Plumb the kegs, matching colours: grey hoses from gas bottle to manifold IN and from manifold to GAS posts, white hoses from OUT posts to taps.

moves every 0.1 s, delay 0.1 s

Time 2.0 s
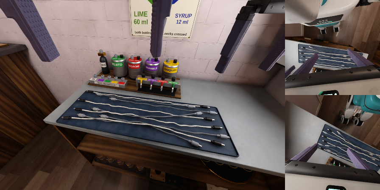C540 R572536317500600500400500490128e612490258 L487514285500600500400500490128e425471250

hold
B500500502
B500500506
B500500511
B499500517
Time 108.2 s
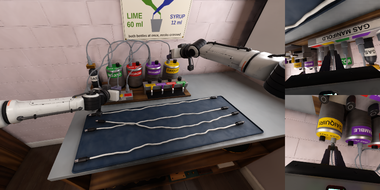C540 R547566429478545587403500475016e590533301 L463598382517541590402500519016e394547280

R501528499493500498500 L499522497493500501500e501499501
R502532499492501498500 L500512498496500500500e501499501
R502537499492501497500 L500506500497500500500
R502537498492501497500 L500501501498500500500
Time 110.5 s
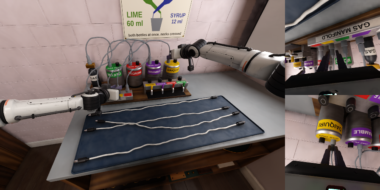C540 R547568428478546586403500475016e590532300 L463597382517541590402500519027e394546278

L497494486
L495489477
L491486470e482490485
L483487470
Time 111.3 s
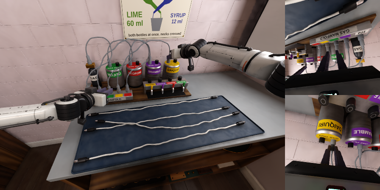C540 R547568428478546586403500475016e590532300 L451590365517541590402500519027e379542264

L463502498
L475504507
L488508515499500500500
L498510520
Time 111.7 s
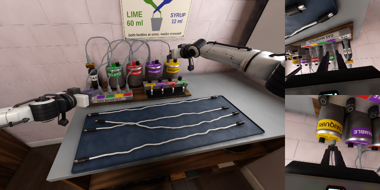C540 R547567428478546586403500475016e590532300 L435591365517542589402501519027e372540255

L503511521
L503508518
L502505513
L501504508
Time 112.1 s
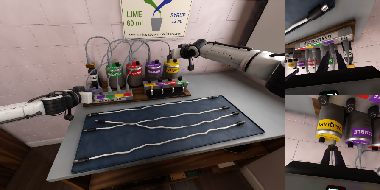C540 R547567427478546586403500475016e590532299 L436595374518543589402501519027e376542261

L501502505
L501500503
L500500502
hold
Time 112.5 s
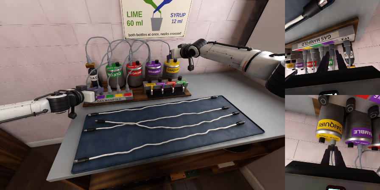C540 R547567428478546586403500475016e590532300 L436597377517543589402501519027e378543263

hold
L500499499501500500473
hold
hold
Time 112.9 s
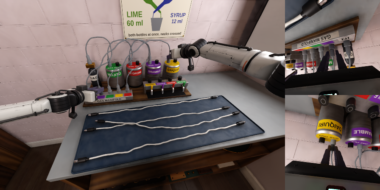C540 R547567428478546586403500475016e590532300 L436597378517542589402501519027e378544263

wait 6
L500499498
hold
L500498497
hold
hold
L500506495497500501500
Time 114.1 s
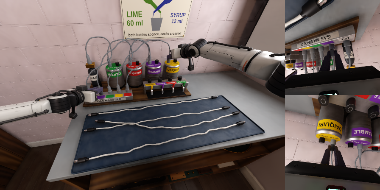C540 R547567427478546586403500475016e590532299 L436597378517542589402501519016e378544263

L500513494495500501500e502493503
L499519493494500500500
L499524492493500500500
L499529491
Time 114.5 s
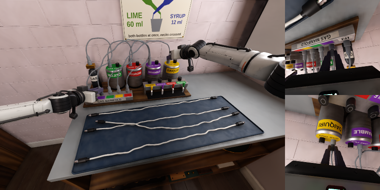C540 R547569428478546586403500475016e590533300 L436598378517543589402500519016e379544264

L499531490492500501500
hold
L499530490
L499520492495500500500
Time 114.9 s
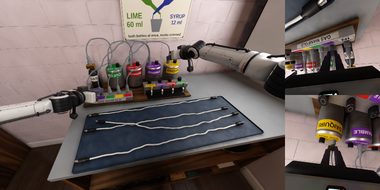C540 R547569428478546586403500475016e589533300 L436599379517543589402500519016e379544265

L499510494498500500500
L500502496500500500500
L500496497501500499500
L500495498
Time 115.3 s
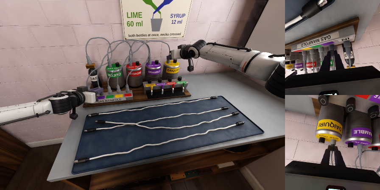C540 R547568427478546586403500475016e590532300 L436598378517542589402500518016e379545264

hold
hold
R501495500502500500511 L500495498501500500511
hold
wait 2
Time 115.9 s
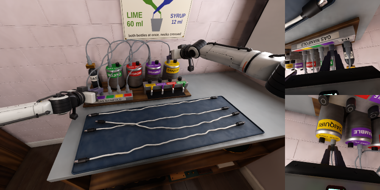C540 R547568427478546586403500475016e590532299 L436599378517542589402501518016e379545263

L500498498
hold
hold
hold
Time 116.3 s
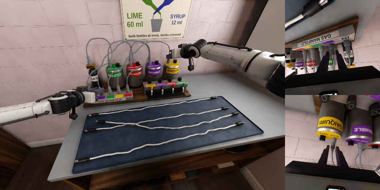C540 R548566428478544587403500475027e591532300 L436597378517541589402501518027e378545263

hold
hold
hold
hold
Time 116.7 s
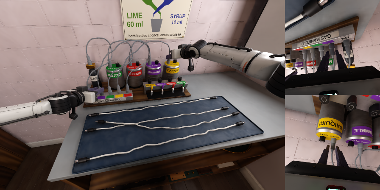C540 R548567428478545587403500475027e591532300 L436597378517541589402501518027e378545263

L500500501
L500501501
hold
hold
hold
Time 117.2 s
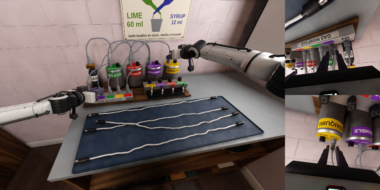C540 R548567428478545587403500475027e591532300 L436598378517541589402501518027e378545264

R501497494 L500499498
R503493487 L499497494
R507487476 L498494489e494491493
R509482466 L497492485e493491491
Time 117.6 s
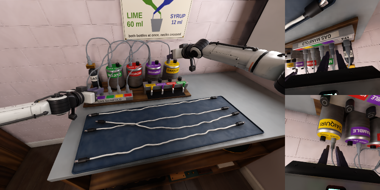C540 R548565424478545587403500475027e594531298 L436597376517541589402501518027e378545263

R511478458e538486473 L496491481e490494485
R512475453 L495490478e489494483
R513474450 L496489477499501501500e489492482
R515477450498498498497 L498491477498502502497
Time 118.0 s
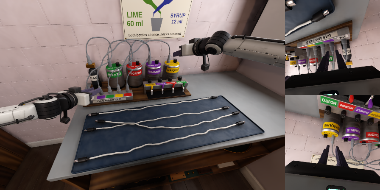C540 R553554405478544587403501475027e610525287 L434592368517541589402500519027e374540257

R517481453496496495500 L500492476496503504500
R519487457494493492500 L502495474493505507500
R521495465491489487500 L506498475489508511500
R522503473488486483500 L508501477485511514500
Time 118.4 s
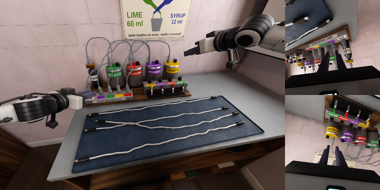C540 R561547385476551582406508468024e622523273 L434589356519550585403494525024e370536250

R521510482487484481500 L508503483483513515500
R521516489486483480500 L507504489482513516500e514470516
R519520495486482479500 L507505495482513517500e519473523
R518522499486483479500 L507506498482514517500e524476528
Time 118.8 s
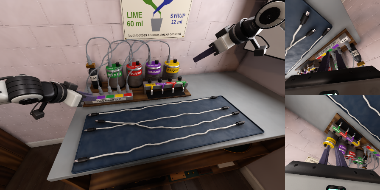C540 R571552378477573564421524444024e623521271 L437590350518573566413480546024e373523253

R519524500486483479500 L506505499482514517500
R519523500487483479500 L506504498482514517500
R520522500487483479500 L505504498482514517500
R520521500487483479500e473492521 L505504498483513517500
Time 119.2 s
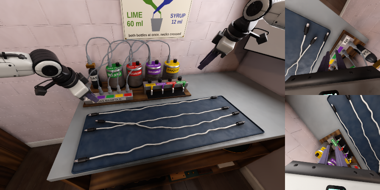C540 R580563378490591539452530418024e612517282 L440592349506593537434475571024e388513268

R521520500487484479500 L504503499483513517500
R522519500488484479500 L503502499483513517500
R522522500488484479500 L503502499483513517500
R522523501488484481500 L504504498484513516500
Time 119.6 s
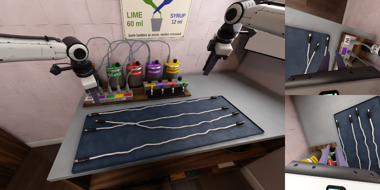C540 R589572378512597521483523404024e600516292 L442593349486598513456482588024e407512281

R522528499489486483500 L504506497486511514500
R522533498491488485500 L503509496488509512500
R523540496493490487500 L503513495490508510500
R523543495494491489500e501515504 L503516494492507509500
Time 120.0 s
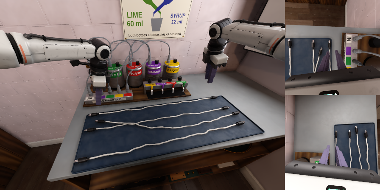C540 R598584377530595511504510401024e594520296 L443596347470595499471492595024e419515288

R521542495495493491500e501514502 L502517494493506508500e521509507
R517536496496495493500 L502515494495505506500
R512528497497496496500 L502513496497503504500
R507519498499497497500 L501511498498502502500
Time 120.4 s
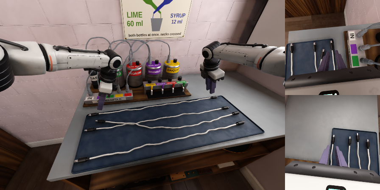C540 R607603375541591507515501401024e594529297 L444604344459591493480499598024e429520291

R503512499 L500508499
R501507500500500500500 L500505500
R500503500 L500503500
L500502500
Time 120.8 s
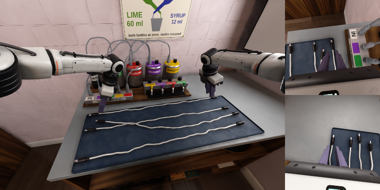C540 R608607375542591507516500401024e595530298 L445606344459591492481500598024e430522292

R500501500
hold
hold
hold
R508500502504500500497 L492501499499499501497
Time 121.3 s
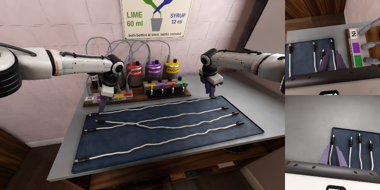C540 R608607375542591507516501401024e595531298 L445607344459591492481500598024e430522292

R516500504508500501500 L484502497
R520502505511501502500 L480505496
R520503505512501502500 L479507496500499500500
R515505503508500501500 L483508497
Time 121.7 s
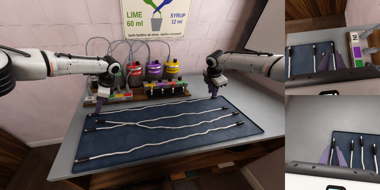C540 R614608376540590518515513402021e605530292 L438608343458590491480500598022e424523291

R509508501504500500500 L490509498e490509500
R504511501501500500500 L496512500
R502513500 L499513500
R500512500 L501508498
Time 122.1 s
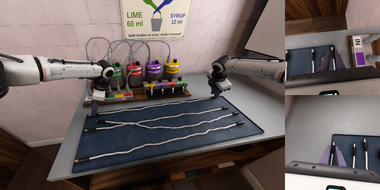C540 R618611377540589523515519403021e607531290 L434612342458590491479500598021e421526291

R500508500 L501502495
R500504498 L501500493
R501501495e503497498 L502500493
R501500493e505494495 L502500495
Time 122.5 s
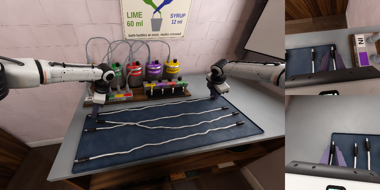C540 R618615376540589523515519403021e607533290 L434614340458590491479500598021e420526291

R501500492 L501501497
R501501494499500500500 L500503499
R501501497496500499500 L500504500
R501502500491500498500 L500503501
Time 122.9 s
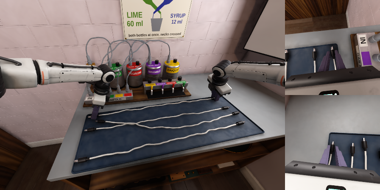C540 R618615374540589523515518403021e609531289 L435615339458590491479500598021e419526291

R500502501487500498500 L500502501
R499501501489500499500
R499502500493500499500
hold
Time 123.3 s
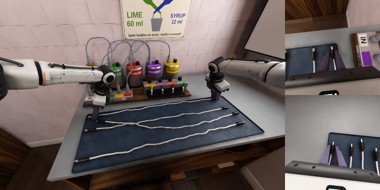C540 R619615374542590509515503401021e600534295 L435616339458590491479500598021e420527291

R499503500
hold
hold
R499503500500500500479 L500500500500500500479
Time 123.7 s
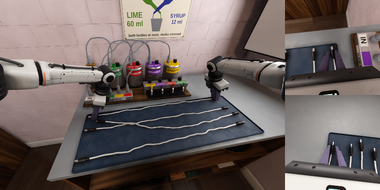C540 R619615374543590507515501401021e598535297 L435616339458590491479500598021e420527291

hold
hold
R499503500499499501500
hold
